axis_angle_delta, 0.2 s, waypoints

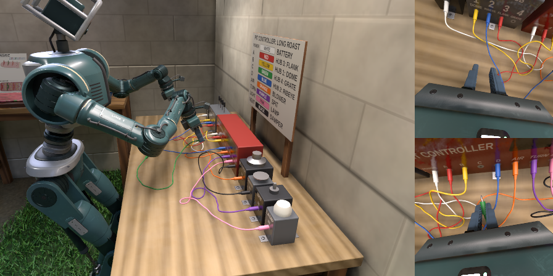R 520 26 80, 39 7 -92, 16 -99 0, 10. L 450 307 131, 41 -1 -91, -1 -100 0, 26. Base. Camera 344 -1102 579, 17 90 -40, 98 -18 1

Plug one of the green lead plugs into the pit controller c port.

right position: 3.9 0.6 -1.5; rotation: 0.04 -0.05 -1.00 7.3; gripper: 0.0
